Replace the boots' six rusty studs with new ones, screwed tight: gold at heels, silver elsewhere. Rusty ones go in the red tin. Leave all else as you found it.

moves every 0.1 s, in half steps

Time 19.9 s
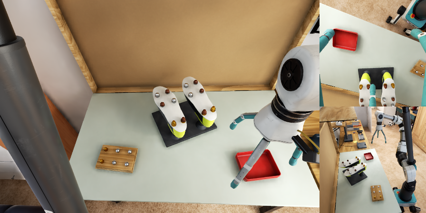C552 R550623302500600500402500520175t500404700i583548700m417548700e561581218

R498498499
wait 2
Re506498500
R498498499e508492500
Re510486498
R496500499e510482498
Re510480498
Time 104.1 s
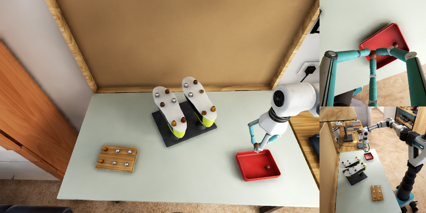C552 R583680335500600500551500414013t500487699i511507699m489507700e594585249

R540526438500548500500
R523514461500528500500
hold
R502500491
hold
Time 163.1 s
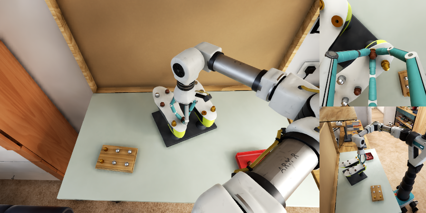C552 R510667363500600500425499434013t500488699i511507699m488506700e576586303

R497496497502350500500i489493496m513494495
R499496496502350500500
R499496496502350500500t500510497i488492495m514494495
R499496496500350500500
R499496496500350500500e501498498
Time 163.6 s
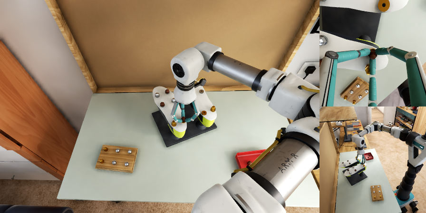C552 R510667363500600500516500401013t500487699i511506699m488506699e576586303

R499496496500352500500
R499496496500352500500t500511496i487492495m515494495
R499496496502352500500t500512496m516494494
R499496496500350500500i486492494
R499496496500350500500e500498500
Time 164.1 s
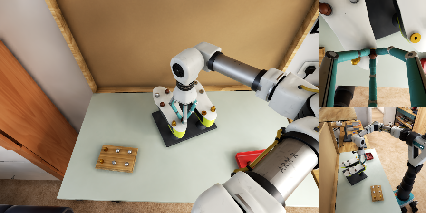C552 R510667363500600500592500461013t500487699i512506699m489507699e576586303

R499496496500350500500
R500496498500350500500
R499496496502350500500
R500496498502350500500
R500496498500350500500e505498495
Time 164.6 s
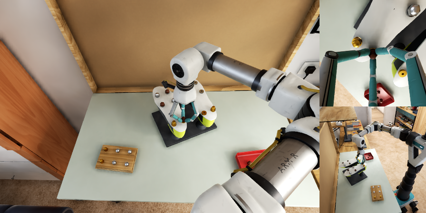C552 R510667363500600500582500557013t500488699i512506699m489507699e576586303

R500496498500352500500
R500496498500352500500m514493495
R500496498500352500500
R500496498500350500500e500498500
R500496498500358500500
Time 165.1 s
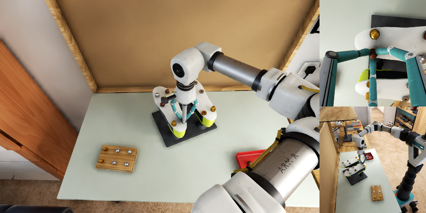C552 R510667363500600500496500600013t500488699i512506699m489507699e576586303

R500496498500394500500
hold
hold
hold
hold
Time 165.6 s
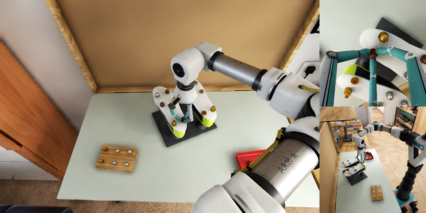C552 R510667363500600500461500592013t500488699i512506699m489507699e576585303

hold
R498496499500502500500t500508497i489494496m511494496
R498496499500508500500t500503499i496498499m504498499
R498496499500522500500t500499500i501500500m499500500
R499496496502540500500t500499500i501501500m499501500
R499496496502574500500t500498500i501501500m498501500
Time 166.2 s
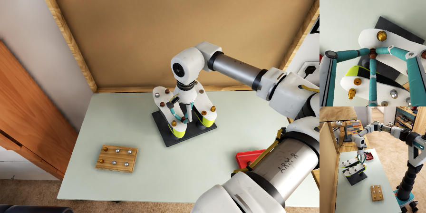C552 R510667363500600500474500596016t500486700i514507700m488508700e576585303

R499496496500604500500t500498500i502502500m498501500
R497496497500628500500t500496500i504503500m496502500e500496500
R498498499500638500500t500496500
R498498499500642500500i501501500
R497498497500644500500
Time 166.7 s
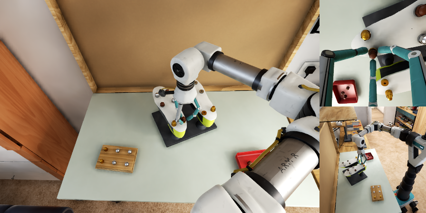C552 R510667363500600500556500583026t500481699i517510700m484510700e576585303

R500496498500644500500
R500496498500646500500
R499498496500644500500e501498498
R497498497500646500500
R498496499500644500500
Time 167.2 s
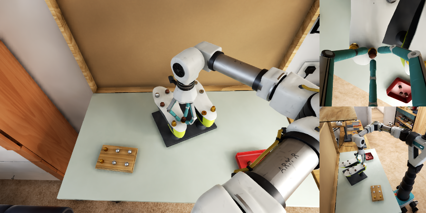C552 R510667363500600500600500500025t500481699i517509700m484510700e576585303

R497498497500644500500
R500498498500644500500
R500498498500646500500
R498496499500646500500e501500498
R497498497500646500500
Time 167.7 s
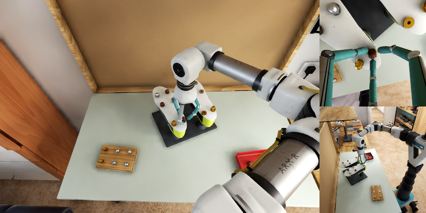C552 R510667363500600500556500417025t500481699i517509700m484510700e576586303

R497498497500644500500
R497498497500644498500
R500496498500644500500e500496500
R498496499500640500500t500503500i497499500m503498500
R498496499500618500500t500505500i495497500m505497500
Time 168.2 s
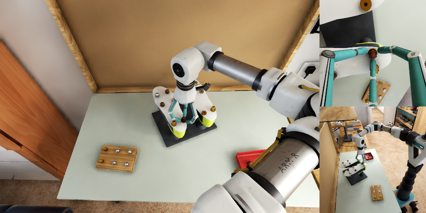C552 R510667363500600500464500407022t500482699i516509700m485509700e576585303

R499496496500588500500t500505500i495497500m505497500
R499498496500556500500t500505500i495497500m505497500
R499498496500532500500t500505500i495497500m501499500
R500498498500510500500t500503499i496498498m504497498
R500498498500486500500t500506497i491496496m509493496
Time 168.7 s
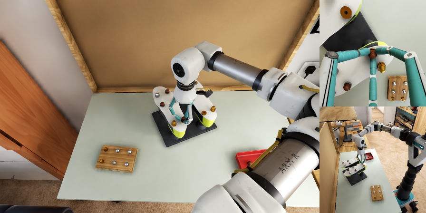C552 R510667363500600500437500422015t500486700i512506700m488508700e576585303

R498498499500444500500t500507497i489495495m511492495
R498498499500402500500i490495496
R498496499500370500500
R498496499502356500500m512494496e501498498
R497496497502352500500t500507498
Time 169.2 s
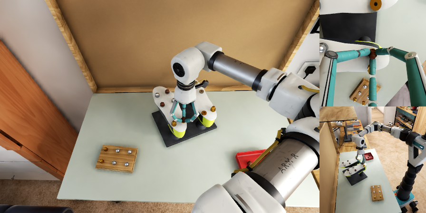C552 R510667363500600500502500400013t500487699i511507699m488507700e576586303

R497496497502350500500
R497496497500350500500
R497496497500348500500
R497496497500348500500e500498500
R499496496500348500500
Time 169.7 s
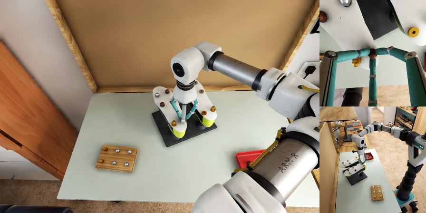C552 R510667363500600500586500449013t500487699i511506699m489507700e576586303

R499496496502350500500t500508497i490494496m512495496
R499496496500350500500
R499496496500350500500t500509497i489493496m513494495
R499496496500348500500t500507498i491494496m510495496e501500498
R499496496500348500500t500508498i489494496m511494496
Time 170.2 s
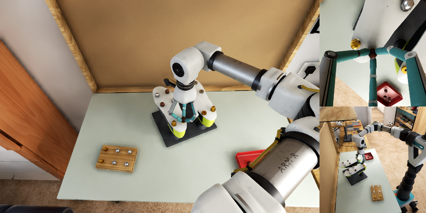C552 R510667363500600500589500546013t500487699i512506699m489507699e576586303

R499496496500348500500i490495496m509494496
R499496496500348500500
R499496496500350500500t500508497i488494496m511493496e500496500
R499496496500350500500t500509497i487493495m512492495
R500496498500356500500t500510496i485492494m514491494
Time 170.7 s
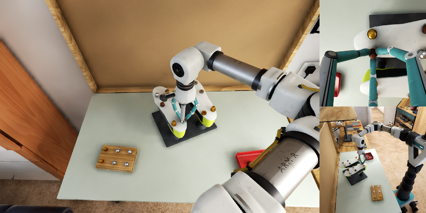C552 R510667363500600500508500600013t500487699i512506699m489507699e576585303

R500492498500394500500
R500490498500438500500t500508497i487493495m512492495
Rt500509497i485492494m514491494
Rt500508497i488493495m512492495
hold
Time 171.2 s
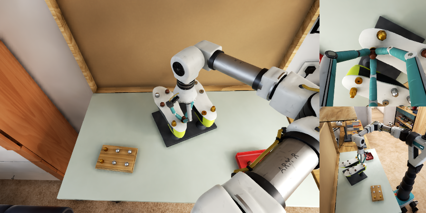C552 R511666363500600500472500596013t500487698i512506699m489508699e576585303

Rt500508498
Ri487494496
Rt500506498i489496496m509493496
R497496497t500506498i490496497
R499488496i491497497m508494497
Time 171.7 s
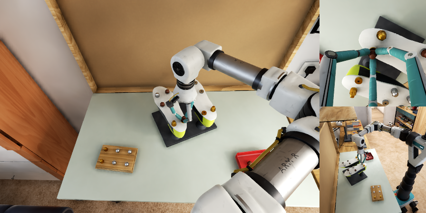C552 R510666363500600500472500596013t500487699i511506699m489507699e576585303

R503480495500504500500t500505499i492497497m508495497
R518476489500522500500
R538478480500546500500i493497498m507495498
R567492464500580500500
R593508453500610500500
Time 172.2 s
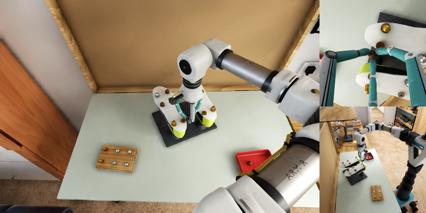C552 R517663360500600500498500600014t500487699i511506699m488507700e579585298

R614524444500632500500
R623532440500642500500m508495497
R627536439500648498500
R629534438500650498500t500506498i492496497m509494496
R626536437500650498500i491495497m510494496
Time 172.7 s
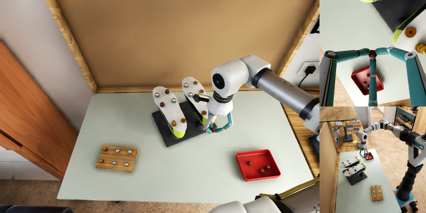C552 R542670349500600500581500558013t500487699i512506699m489507700e589587277

R626534437500650498500
R626536437500650498500m509494496
R629536438500650498500
R629536438502650500500
R629534438501648498500e509510405
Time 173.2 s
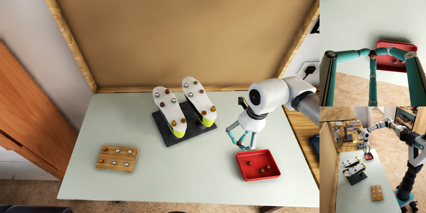C552 R567678337500600499592500462013t500487699i512506700m489507699e593585256

R623534440501644498500e504516412
R616532444502636500500e500518428
R593528453500612500500e499510449
R569520464500584500500
R538510478500550498500
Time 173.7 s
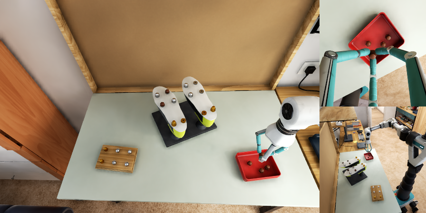C552 R587683328500600500537500407013t500487699i512506700m489507699e594587242

R518502489
hold
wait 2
R498496499500500500500
R498500499
R500512502i490497497m508493497
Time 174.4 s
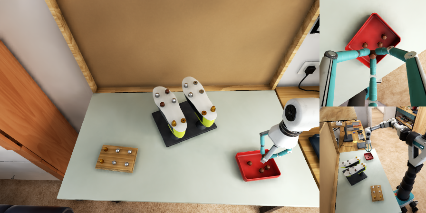C552 R589684327500600500531500405013t500487699i512506700m489507699e594587241

R505530505
R511558510
R514582513
R511592510
R508590506i492495497m510495496
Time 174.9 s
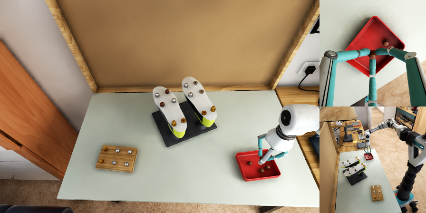C552 R590695329500600499531499405013t500487699i511506699m488507700e594587247

R502576501
R500558500
R498540499e498510523
R499524496t500505499i493497498m507496498
R498512499t500502499i498499499m502498499
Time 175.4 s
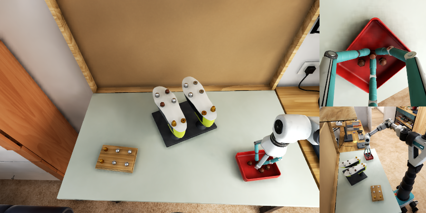C552 R591708330500600499531499405013t500487699i511506700m489507700e594588253

R498502499t500499500i501500500m499500500
Rt500499500i501501500m499501500
Rt500498500i501501500m498501500
Rt500497500i502501500m498501500
Rt500496500i503502500m497502500
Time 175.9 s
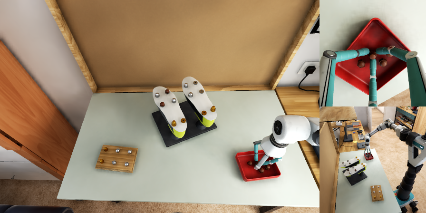C552 R591708330500600500531500405019t500484699i513507700m486509700e594589253

Rt500498500i504502500m497501500
Rt500499500
Ri501501500
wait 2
R497488497
R496478499
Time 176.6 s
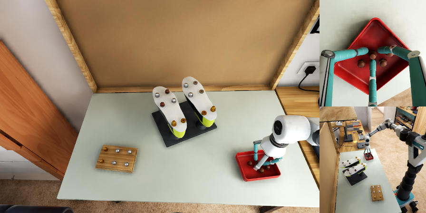C552 R591708330500600500531500405025t500482699i517509700m483510700e594588253

R488458503500504500500
R477442508500510500500
R454428522500520500500
R428424535500530500500
R407422548500538500500
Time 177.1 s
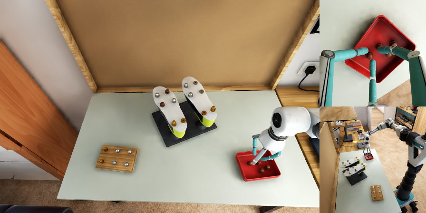C552 R586698333500600500523500403025t500482699i517509700m483510700e594588251

R392422554500544500500
R387420558500548500500
R385420558500548500500
R385420558500550500500
R385420558500550500500
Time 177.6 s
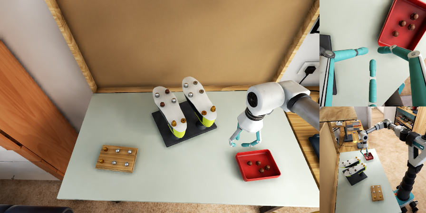C552 R564683344500600500492500400025t500482699i517509700m483510700e593587262

R383420559500550500500
R383422559500548500500
R383422559500548502500e474488593
R385422558500548502500e467482597
R385420558500550502500e462476601
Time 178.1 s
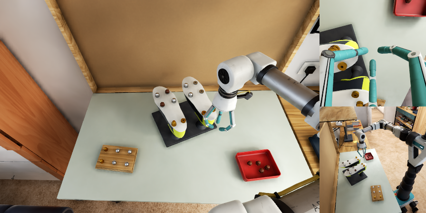C552 R542668356500600500460500408025t500482699i517509700m483510700e588586280

R385420558500550500500e456474602
R385422558500550500500
R383424559500550500500
R383440559500550500500
R381460559500548500500
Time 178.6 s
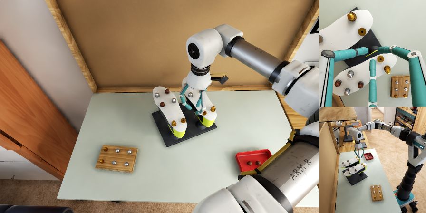C552 R520654368500600500432500427025t500482699i517509700m483510700e577581301

R379492560500548500500
R378518562500548500500e417492595
R380536562500548500500
R387542558502544500500
R407536547502536501500
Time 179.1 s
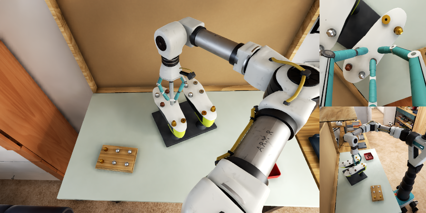C552 R496656381500600499412500452025t500482699i517509700m483510700e560579320

R432526532502526501500
R459514517502516501500
hold
hold
hold
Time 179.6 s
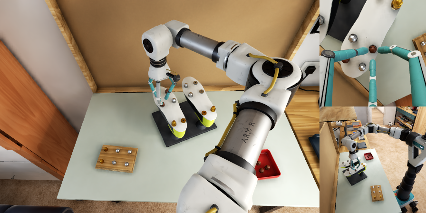C552 R488660385500600500407500463025t500482699i517509700m483510700e553581325

hold
R500508498
R500518498
R500530498
R500534498
R499532496
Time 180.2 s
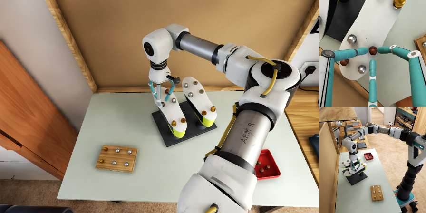C552 R488664385500600500407500463025t500482699i517509700m483510700e553582325

R499526496
hold
hold
hold
Rt500502501i497498500m503498500
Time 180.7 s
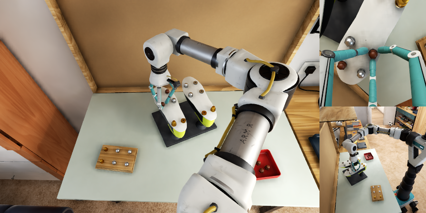C552 R488668385500600500407500463025t500482699i517509700m483510700e553584325

Rt500504501i495497500m505497500
R497498497t500505500i495497500
Rt500506500i495497500m505497500
Rt500506500i499500500m501499500
Rt500504499i494497498m505497498
Rt500511495i485492494m515492494
Rt500517492i477487489m523487489
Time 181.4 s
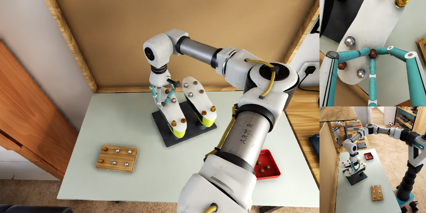C552 R488668385500600500407500463013t500487700i512507700m488507700e553584325

R498498499500498500500t500519492i475486488m525486488
R498498499500488500500
R498496499500476500500
R498496499500462500500
R498496499500452500500i476485489
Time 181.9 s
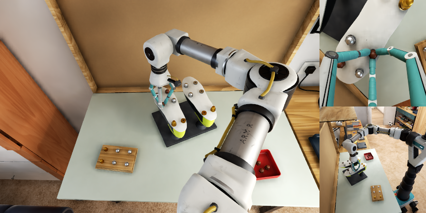C552 R488668385500600500411500454012t500488699i510507699m489505699e553584326

R498496499500444500500
R498496499502440500500i478483489m526489489
R498496499502436500500
R498496499502436500500i481481489m528492489
R496496499500438500500i483479489m530494488
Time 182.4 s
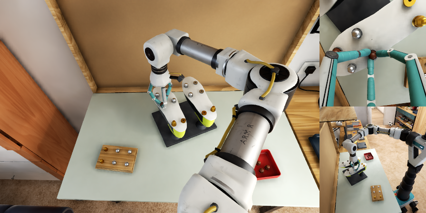C552 R488668385500600500436500424012t500488699i506510699m486502699e553584325

R496496499500444500500i485477490m531496488e500498500
R494496500500460500500i486476490m532497488
hold
Ri486475490m532499488
Ri480480489m529493488
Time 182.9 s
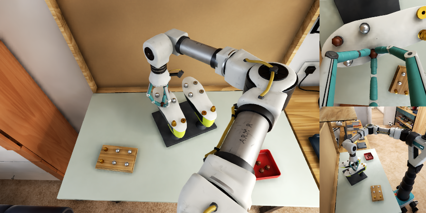C552 R487668385500600500457500410012t500489699i515502699m494510698e553584326

Ri474488489m520487490
Ri470494489m510482494
R505498495500492500500t500517494i471496490m507481495
R505496495500456500500t500515495i472498491m505481495
R505498495500414500500t500514495i475499492m504481495
